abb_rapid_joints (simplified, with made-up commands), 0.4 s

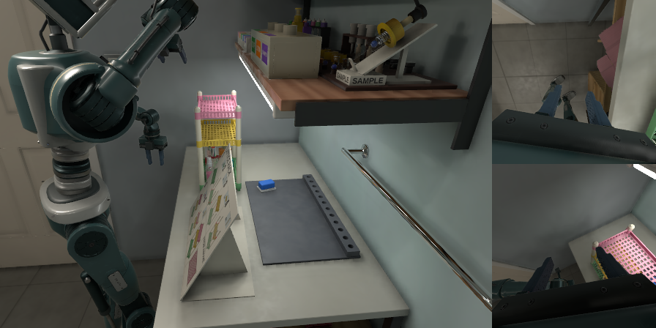R joints 131 -4 -100 87 95 -49 -125, 437 215 501, 51 51 -69, 71 -71 0, 80. L joints 32 62 -64 117 -125 78 98, 331 270 62, 0 0 -100, 70 -71 0, 46. Torso joints 502. Base. Camera -88 -990 670, 53 73 -44, 81 -59 0
T_ROB_R: MoveAbsJ [131.0,-4.3,-100.3,86.6,95.4,-49.1,-125.0], v10, fine, tool0;
T_ROB_R: g_MoveTo 80.3;
T_ROB_L: MoveAbsJ [32.2,61.8,-64.4,117.5,-125.0,77.9,98.1], v10, fine, tool0;
T_ROB_L: g_MoveTo 45.7;
Set_torso [501.6];
Set_base [0.0,0.0,0.0];

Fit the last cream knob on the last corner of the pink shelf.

Stop;
